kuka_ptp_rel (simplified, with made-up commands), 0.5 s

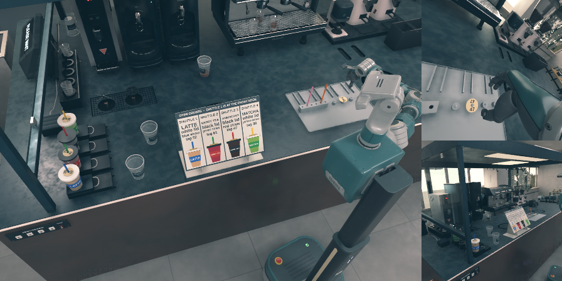R joints 55 68 -56 70 52 -57 46, 599 -564 162, 3 0 -100, 78 -63 2, 58, tips 15 10 124, 24 83 126, 7 83 125, -10 40 66, -22 39 59. Torso joints 853. Base. Camera -369 840 1438, 57 -29 -77, -46 -89 0

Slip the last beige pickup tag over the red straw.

PTP_REL {A1 -6.50, A2 -4.62, A3 -1.29, A4 -7.32, A5 -3.16, A6 9.46, A7 2.27}
